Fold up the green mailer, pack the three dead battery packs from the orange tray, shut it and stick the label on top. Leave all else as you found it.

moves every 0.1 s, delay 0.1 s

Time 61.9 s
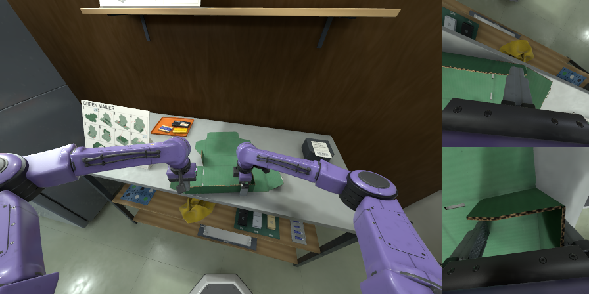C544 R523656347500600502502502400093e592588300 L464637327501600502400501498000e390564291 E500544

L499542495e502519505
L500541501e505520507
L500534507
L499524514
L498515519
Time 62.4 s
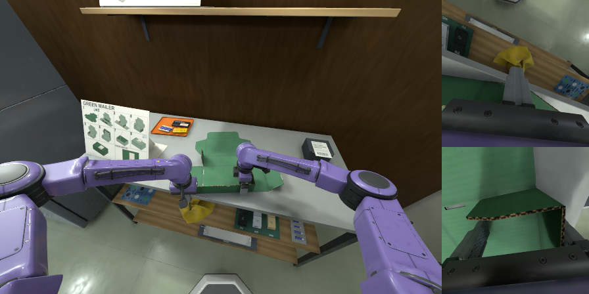C544 R523656347500600502502502400093e592588300 L464652327500600500400500498000e391570293 E500544

L498508522
L498504525
L499501527e508504506
L504500528e511505508
L509500528
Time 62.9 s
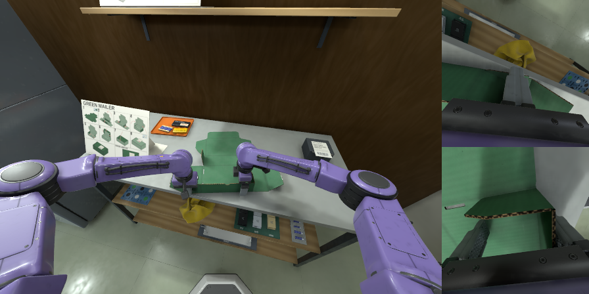C544 R523656347500600502502502400093e592588300 L464654337500600500400500498000e395572296 E500544

L515500526
L520500523
L525499518500500499500
L529499513500500497500
L532500507500500495500e516508508
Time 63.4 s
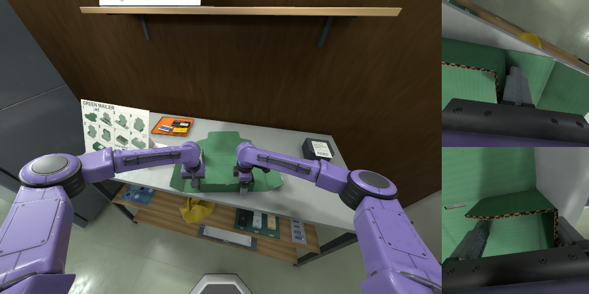C544 R523655347500600502502502400093e592588300 L472653346501600500400501498000e404573301 E500544

L533501501500500493500e511508505
L530501493500500492500e506507503
L525501488500500493500e502503501
L518500486500500494500e497503499
L513501486500500496500
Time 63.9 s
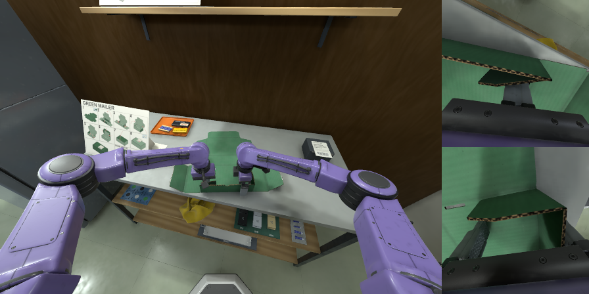C544 R523656347500600502502502400094e592588300 L484654344511599500401511498000e409575304 E500544

L507501491500500497500
hold
hold
hold
hold
L499500510
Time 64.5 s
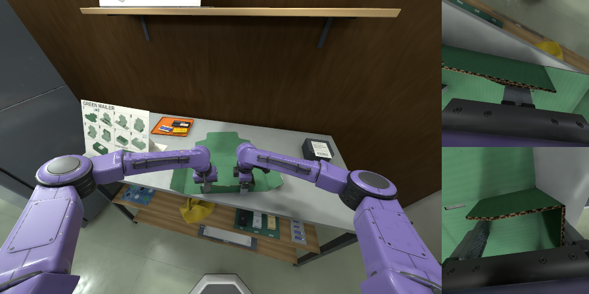C544 R523656347500600502502502400093e592588300 L487654341514599501401514498000e408576303 E500544

L497498521499500499500
L495495534
L493491538500502499510e509503504
L492477533501508502500e509495503
L491464523502514504512e506488502
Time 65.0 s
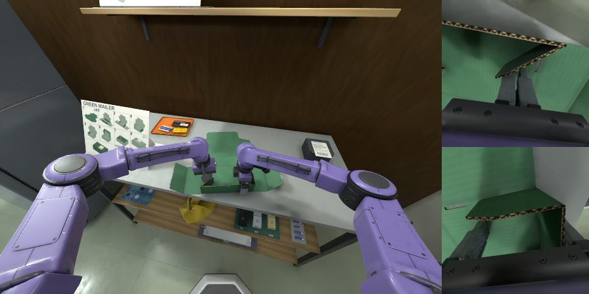C544 R523656347500600502502502400093e592588300 L485650353515599500401515501010e411576305 E500544

L492454516502518506500e506480501
L491455514502520506508e506482501
L493469514502521505500
R500505499 L494484515501522504508
R500497498 L495495516501522502500
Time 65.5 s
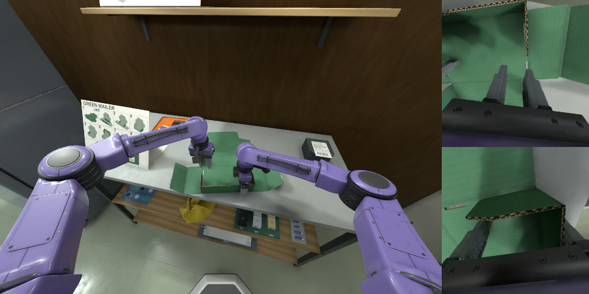C544 R523656347500600502502502400094e592588300 L481633359508600500404507529036e413570305 E500544

R501485496 L495500516500522502508
R500467496 L496501515501522501500
R500452498499501500500e503477501 L496501514501522501508
R499448500499503500500e500476502 L496501514501522501500
R499453504499507500500e499477502 L495502515501522501508
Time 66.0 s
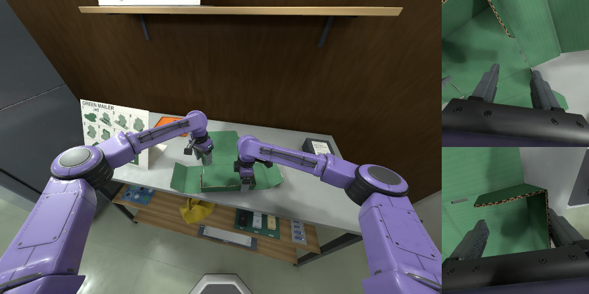C544 R523644345500600500501500400094e593582299 L479633365505600499420505560052e418571306 E500544

R497470509499513500500e496482502 L495502516501522501500
R496486513500518500500e492490504 L495502515501522501508
R495498514500521500500 L496501515501522501500
R495501515500523500497 L496501515501522501508e513509503
R496501515500523500500 L496502515501522501500
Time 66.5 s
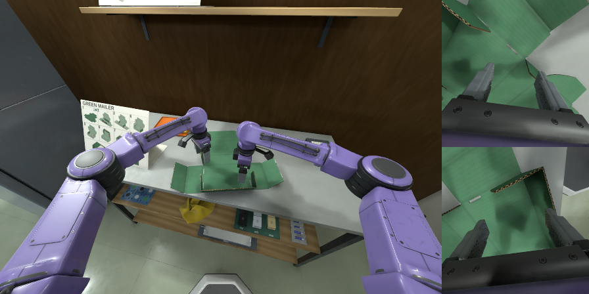C544 R522634350500600500474499403091e590575301 L477634373503600498449503586076e424575307 E500544

R496502515500523500500 L496502515502522501507
R496504514500522500500 L495501515502522501500
R495508514500523500495 L495501515502522501507
R496513514501522500500e489504504 L496500514501521501500
R496517514501523500500e489509504 L497501513501520501504
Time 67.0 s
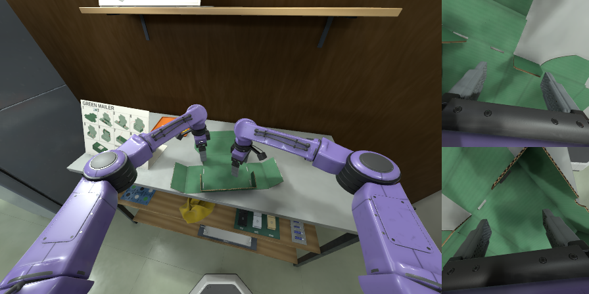C544 R520636357500600499444499417086e585574303 L475634379501600499478501597090e429577308 E500544

R497519514500522500500 L497501511501516501500
R497519514500523500495 L497501509501512501500
R497519513500522500500
R497520513501522500500
R498522511501519500500
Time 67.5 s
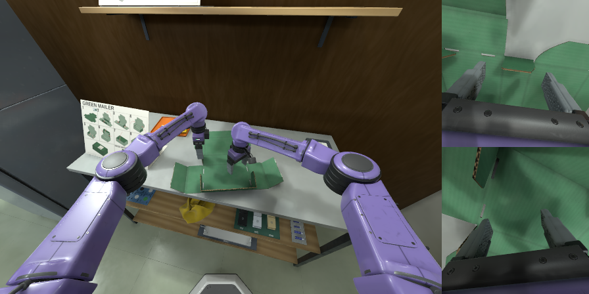C544 R519646363500600499417499445081e578577305 L474635383500600500498500600094e436578308 E500544

R498524509501514500500e491513501
R499524505500508500500
R499521502
R500517500
R500513500501500500500
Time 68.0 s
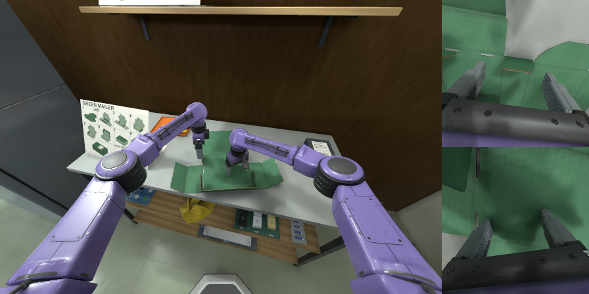C544 R518655366500600499410499456081e574582306 L474634383500600500498500600094e436578308 E500544

R500508499
hold
hold
hold
hold
L500500502
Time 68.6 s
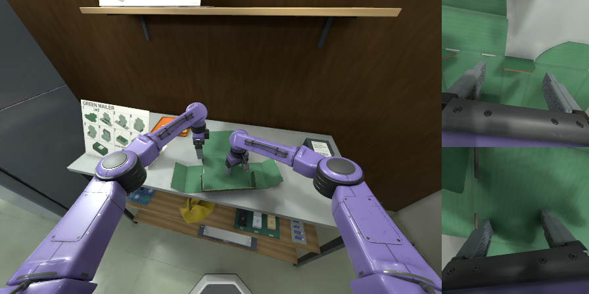C544 R518656366500600501410500456081e574582307 L474634383500600500498500600094e436578309 E500544

L501501503
hold
hold
hold
L499510502
L499520503500499500500
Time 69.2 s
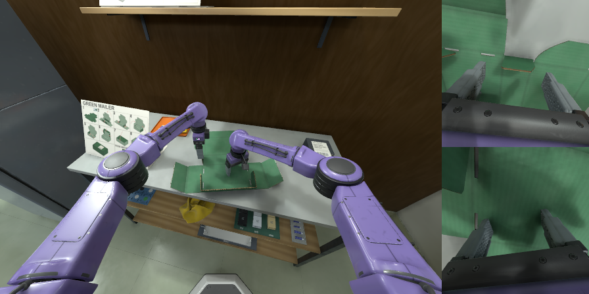C544 R518656366500600501410500456081e574582307 L474634384500600500498500600094e437578309 E500544

L499529503500498500500
L500528502500497501500
L500519498
L500507493500499500500
L500497490e477502499
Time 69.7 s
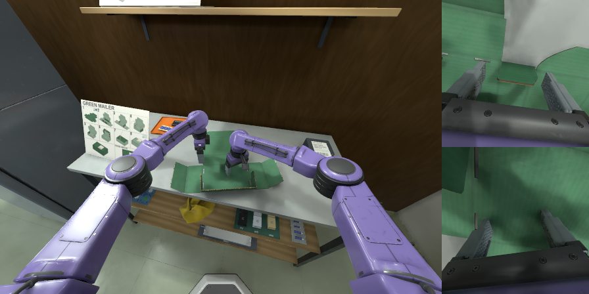C544 R518655366500600501410500456081e574582306 L474644383499600500495500600094e436582309 E500544

L501491488e478500500
L501488486499500500500e481497500
L502486483497500500500e482492499
L502485480494500500500
R500508500 L502487477492500499500
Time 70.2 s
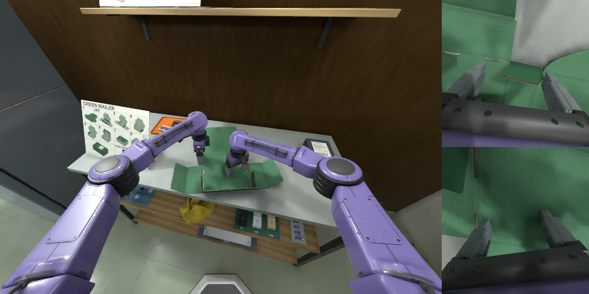C544 R518656366500600500410500456081e574582306 L474640378500600500494500600094e428581308 E500544

L502489475490500499500
L502493473489500499500
L503498472488500499500
Re499503500 L503503471489501500500e492502498
L502508472490501500500e490504498
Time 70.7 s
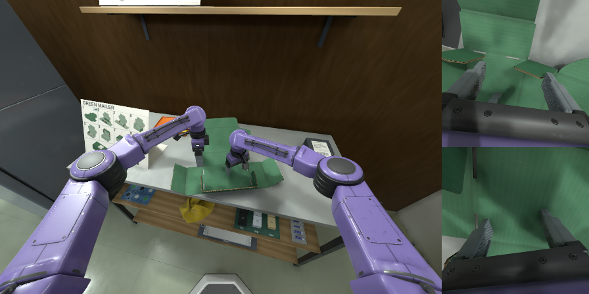C544 R518655366500600500411500455081e574582307 L475632368501599490494510599094e423576308 E500544

L502514473e488507497
L501519476e489509498
L501522479
L500522487496500500500
L499521494497500500500
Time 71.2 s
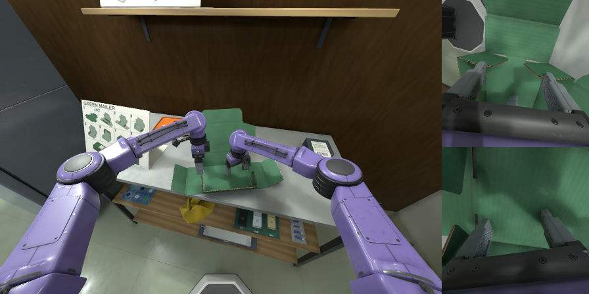C544 R518656367500600501410500456081e574583308 L476633357501599486495514599092e416577307 E500544

L498519500499500500500
L498519501500500500500
L498518502500500500500
L498518502499500500500
L498518505498500500500
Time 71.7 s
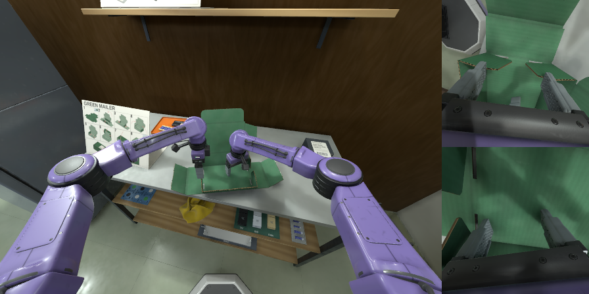C544 R518656367500600501410500456081e574583308 L476635356500600494494506600092e412578306 E500544

L497519509498500500479
L497520510498500500500
L498520509498500500480
L498519508499500501500
L498519508499500501494
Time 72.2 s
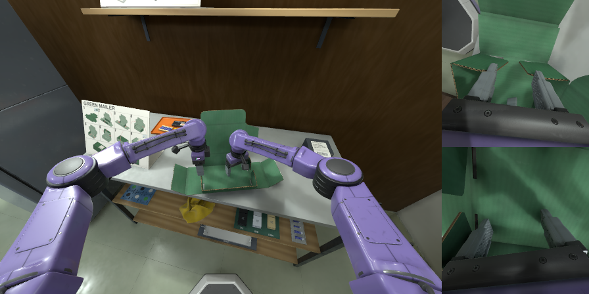C544 R518655367500600501410500456081e574583308 L476636357500600498494502600057e411578306 E500544

L498520508500500500500
R500506502 L497519508500501500494
R500498502
R500487502499501500500
R499469501499505500500
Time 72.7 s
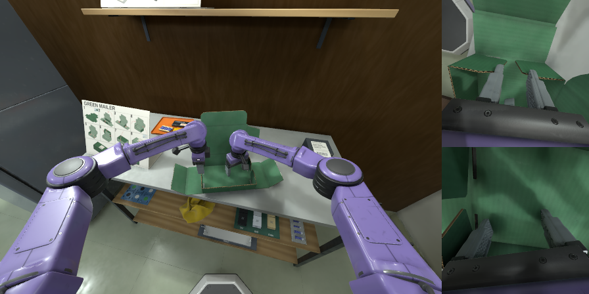C544 R518655367500600501410500456081e574583308 L476638359500600502495498600039e411579306 E500544

R499457498499509500481e509474498
R502450496499513500500e512473497
R508451496499515501460
R525466498499514502478
R543485501498511503490
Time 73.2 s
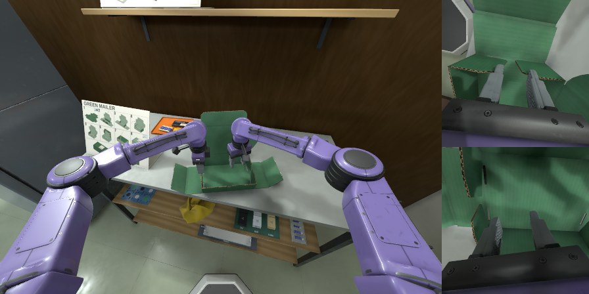C544 R519636364499600501405499470041e579572307 L476638359500600502495498600039e411579306 E500544

R555501503498509503500e543502483
R559506503498508503492 Le503510501
R559508503498507503500
R558507503498507503493
R555507504498507503500
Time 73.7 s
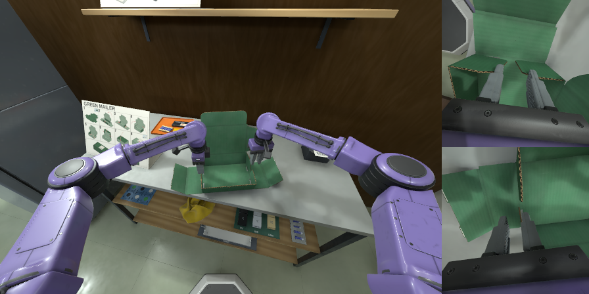C544 R541633363494600501401494484023e597571299 L476638359500600502495498600039e411580306 E500544

R550507504499507503494e528506479
R540507504499505503500
R529505504499504502500
R516504504
hold
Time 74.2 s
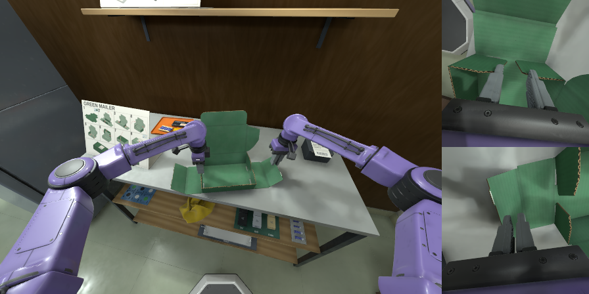C544 R562634363489599500401489493010e608573291 L476638359500600502495498600039e411580306 E500544

hold
hold
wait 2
R500503505
R499504507
R499505507
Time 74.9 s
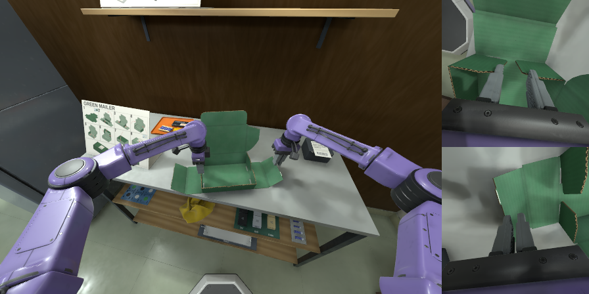C544 R564635363489599500401489494010e609573290 L476638359500600502495498600039e411580306 E500544

hold
hold
hold
R497502504500496500504
R494501504500492499512
R491499504500486499500
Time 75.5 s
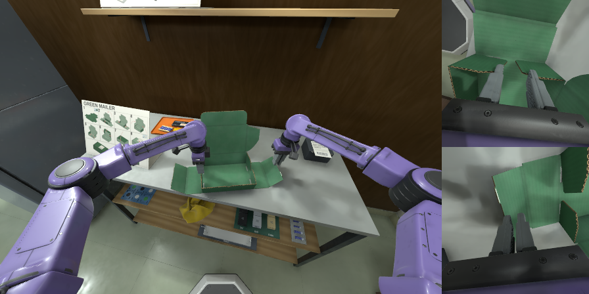C544 R564635364489599500401489493014e608573291 L476638359500600502495498600039e411580306 E500544

R488498504501482499509
R487498504501479499500
R486498504501478499509e494503505
R486498504501478499500e494504505
R486498503501478499509
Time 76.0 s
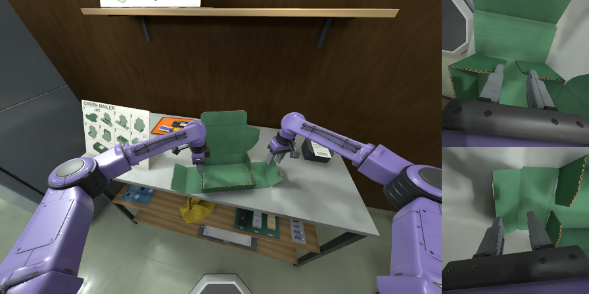C544 R559633363491600499406491466040e606573293 L476638359500600502495498600039e411580306 E500544

R486498503502478498500
R486498503502478498509
R485498504501478498500
R486498504501478499505
R487499504501479499500e493504506
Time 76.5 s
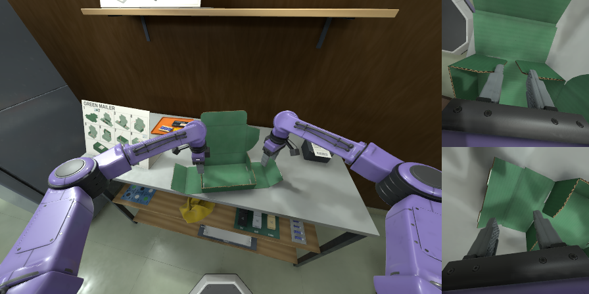C544 R553631363493600500423495436058e603573295 L476638359500600502495498600039e411580306 E500544

R488500503500481499504
R489503503500484499500
R490504503500486499504
R491504503499486499500
R491504503499486499503
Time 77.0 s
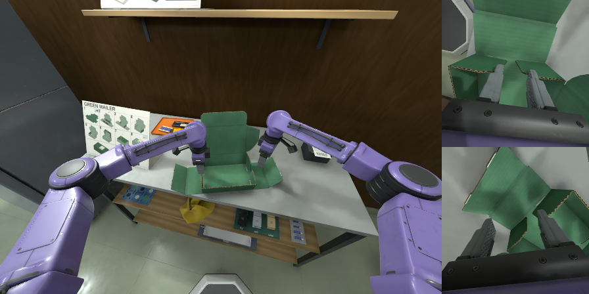C544 R547631363495600499447497415071e600575297 L476639359500600502495498600039e411580306 E500544

R491504503499486499500
R490505503500486500504
R490504503500486500500
R491504503499486499504e495507503
R491504503499486499500e494507503
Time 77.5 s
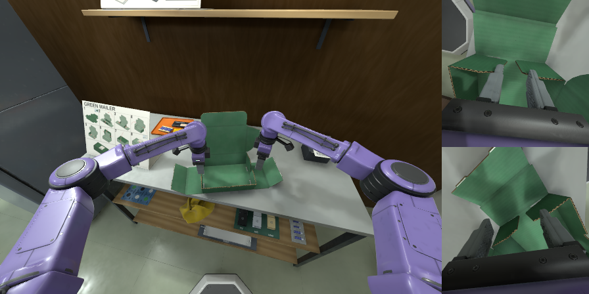C544 R543632362496600498467497406082e597576299 L476639359500600502495498600039e411580306 E500544

R491505503499486499504
R490504503500486499500
R491504502499486499504
R491504502499486499500
R491505503499487499504
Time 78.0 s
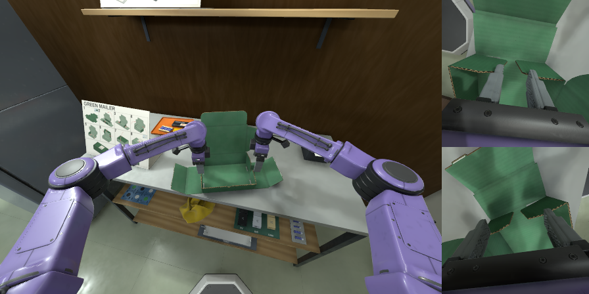C544 R540632362498600498486497401090e595577300 L476638359500600502495498600039e411580306 E500544

R490505503500487500500
R491506503500487500500
R494510503500490500500
R497515504
R499517504
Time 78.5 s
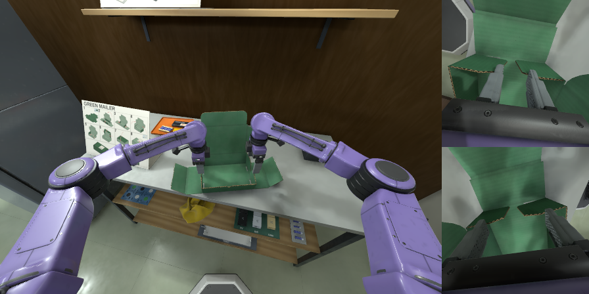C544 R536633361500600497506497400094e592578302 L476638359500600502495498600039e411580306 E500544

R499515504e498510501
R499510504e500508500
Re500503500
hold
hold
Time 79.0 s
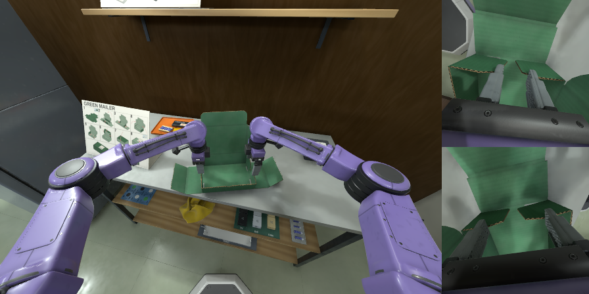C544 R536636361500600498508498400093e592580302 L476637359500600502495498600039e411580306 E500544

hold
R500506504
R500507504499500500500
hold
R500508504500500500500 L498515504
L498509504
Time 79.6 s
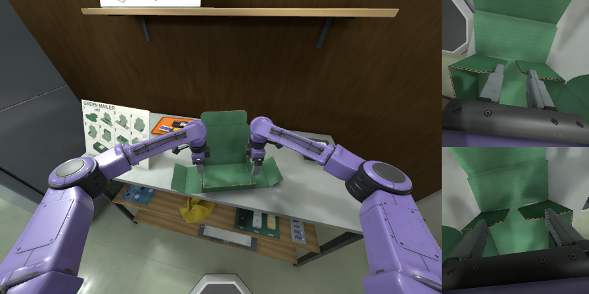C544 R536636361499600499508499400093e593580302 L476638359500600502495498600039e411580306 E500544

R501509504500500499500 L498501504
R501509504 L499493504498499500500
R501509503 L498487504498498500500
L496488502499493499500
R501509501498500500500 L493493501499488499497
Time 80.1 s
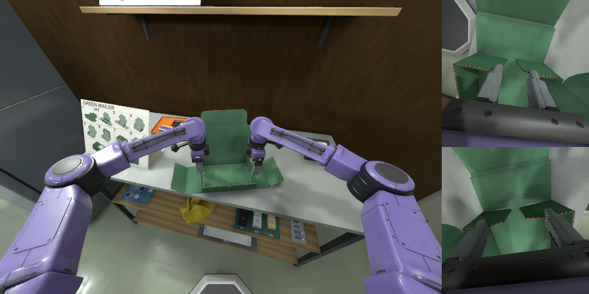C544 R536636361500600501508501400093e594579300 L476634358500600500493500600042e411577305 E500544

L489499500499482499500
L487501500498479499497e490498496
R501510501 L486502500498477499500e487499494
R502511501498500500493 L486503499498477499496e489499495
R502512502 L486503499499478499500e486497493
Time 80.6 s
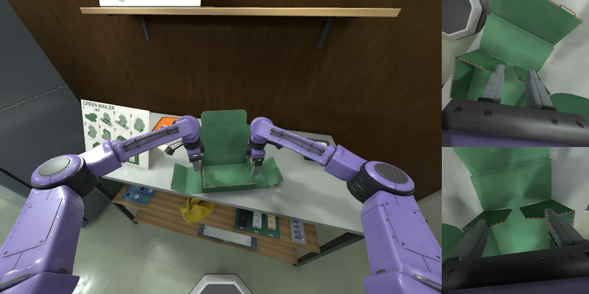C544 R535637361499600502508502400091e594580300 L470634357502600499464502593032e407576303 E500544

R502512502498500499493 L486503499499478499497e488496494
R502513502 L486503500498478499500e489497494
R501512502497500499494 L486503499498477499497e489497494
R501513502 L486503500498477499500e488498493
R501512503498500500494 L487502500499477498497
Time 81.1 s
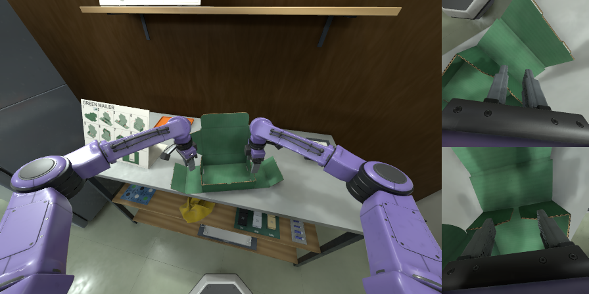C544 R536637361500600501508501400070e593580300 L464633356504600498434504575026e402574300 E500544

R501513503 L486504500499478498500
R501513502498501500494 L486502500499478499496
L486503500498478499500
R501512502 L486502500498477499497e489497492
R502512502 L486503500498477499500e488500491
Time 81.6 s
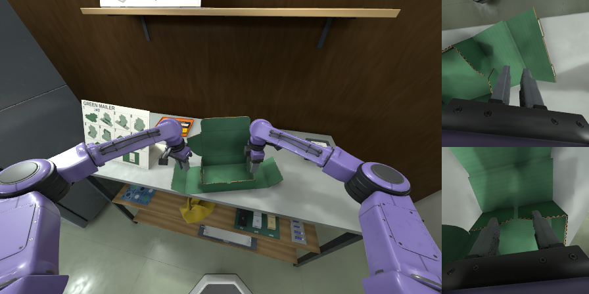C544 R535639362499600501508501400054e593581301 L457635355507600499410507544016e395572296 E500544

L486503500498477499497
L487503501498478499500
L487503501499478498497
L487503501499479499500
L488503501499480499500
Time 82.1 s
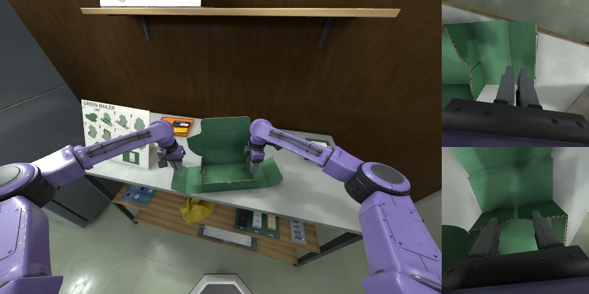C544 R535639362499600501508501400054e593581301 L451635354510600500401509513010e391571293 E500544

L490502501498483499500
L493502501499488499500e494502495
L496502502499493500500
L498503502499497500503
L500502503
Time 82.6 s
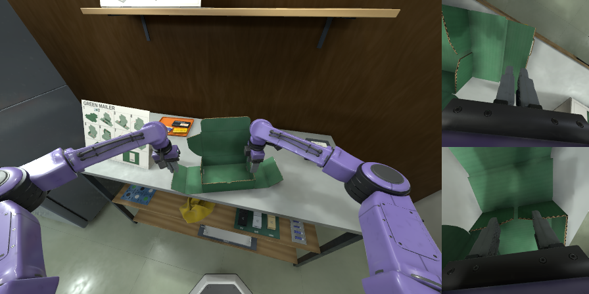C544 R536639362499600501508501400054e593581301 L447635354510599501401511492010e388571290 E500544

R502512502498500499494
L501501503500500500495
hold
hold
hold
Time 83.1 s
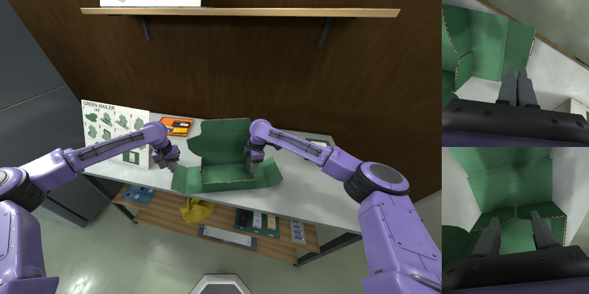C544 R536639362499600500508500400049e593581301 L447635354511599501401511492007e387571290 E500544

hold
hold
L500502503
L501503504
hold
hold
L500502503
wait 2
L490504502500500498500
L480508502500500496500
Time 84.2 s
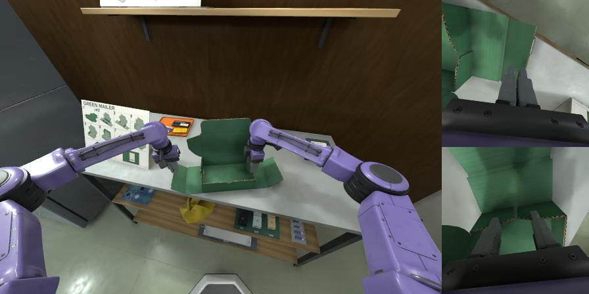C544 R535639362499600500508500400049e592581301 L446636354511599501401511492007e387571290 E500544

L471514501500500495500
L469519501500500495503
L476526501500500497503
L487532502500500499503e495514496
L499535502499500502497e503514503
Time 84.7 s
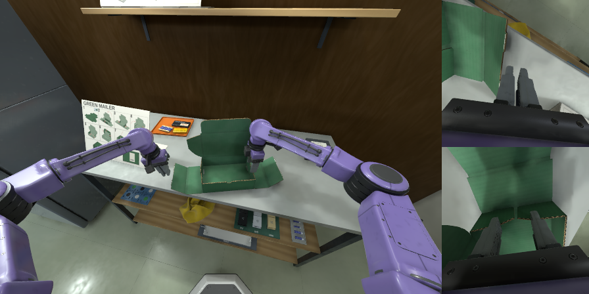C544 R536639362500600500508500400049e593581301 L436643354517598502402517492010e382574284 E500544

L507534503499500503500e508513509
L514527505
L521519507500500502500
L526510508
L528505508
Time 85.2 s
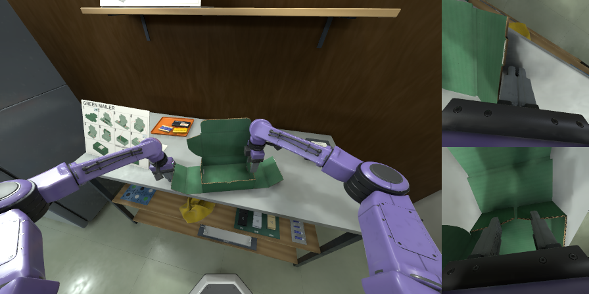C544 R536639362500600500508500400049e593581301 L442655355514599501401514492004e387579289 E500544

L528502508
L527502508e516503514
L523502507
L519501505
L513497504501500499500
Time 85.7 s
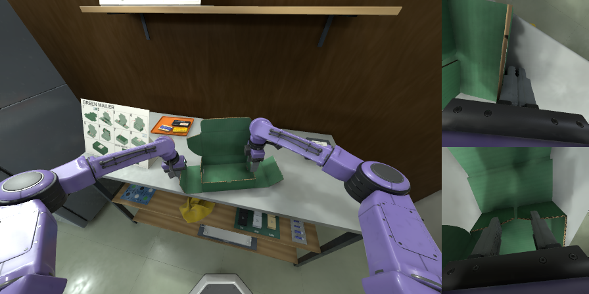C544 R536638362500600500508500400049e593580301 L452654357514599501401514492003e393578295 E500544

L511493503502500497500
L510489503504501495500
L510486503505501494500
L510486503506501494500
L510487503507500494500
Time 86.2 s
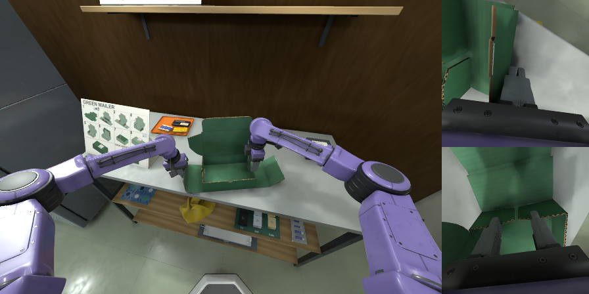C544 R536638362500600501508501400049e593580301 L455650357518598506402519493002e392577294 E500544

L511488503508501494500
R502511500498500500500 L512488503509501493500
Re499503500 L513488503509501493500e489503490
Re499502500 L514489502510501494500e490504490
L514490502510502494500
